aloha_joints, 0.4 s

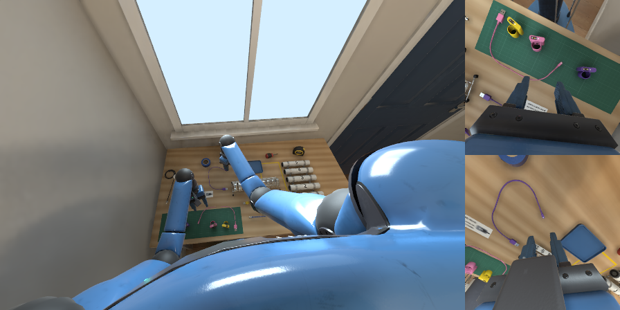R joints -8 21 74 0 -95 -29, 558 -149 95, -1 0 -100, 60 -80 0, 31. L joints -20 6 90 12 -112 25, 380 61 85, -32 -8 -94, -5 100 -7, 52. Torso joints 749. Base. Camera 98 -23 903, 54 -18 -82, -31 -95 0
[-0.352, 0.108, 1.578, 0.204, -1.959, 0.440, 0.55, -0.141, 0.366, 1.291, -0.004, -1.666, -0.502, 0.33, 0.749, 0.000, 0.000, 0.000]

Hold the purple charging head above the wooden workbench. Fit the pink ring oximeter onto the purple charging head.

[-0.401, 0.152, 1.313, 0.379, -1.968, 0.499, 0.55, -0.159, 0.489, 0.951, -0.002, -1.444, -0.663, 0.33, 0.749, 0.000, 0.000, 0.000]
